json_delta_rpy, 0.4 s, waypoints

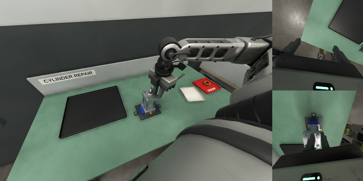R 303 -295 157, 0 0 -100, -100 0 0, 20. L 395 257 253, 0 0 -100, 0 -100 0, 110. Base. Head -33 45. Camera 108 -44 478, 59 -39 -71, -54 -84 0

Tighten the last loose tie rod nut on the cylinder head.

{"right": {"position": {"x": -2.7, "y": 0.8, "z": -0.2}, "rotation": {"roll": 0.0, "pitch": 0.1, "yaw": -26.7}, "grip": 0.00}, "head": {"pan": 0.1, "tilt": 0.0}}
